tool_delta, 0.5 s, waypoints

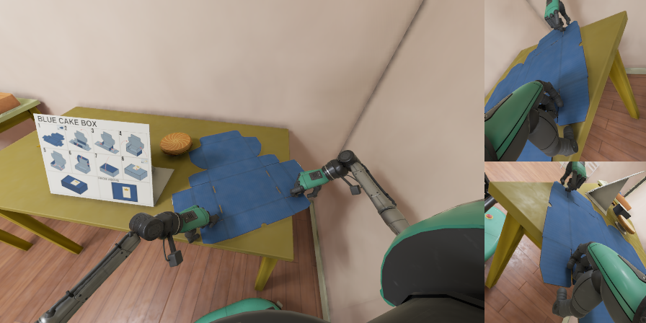R 248 596 400, -10 99 -1, -99 -10 -6, 23, tips 16 20 107, 17 72 107, 6 44 75, -10 40 66, -22 39 60. L -115 593 256, 8 99 6, -77 10 -63, 23, tips 16 -20 106, 17 -73 107, 6 -44 75, -10 -40 66, -22 -39 59. Base. Head -18 42. Camera 591, 1 71 71, 100 -2 0

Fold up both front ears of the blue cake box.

R504508502500500500501t500500500i499502501m500500500r500500500l500500500 L503492502500500500500t500500500i500500500m500500500r500500500l501500501 B500500500
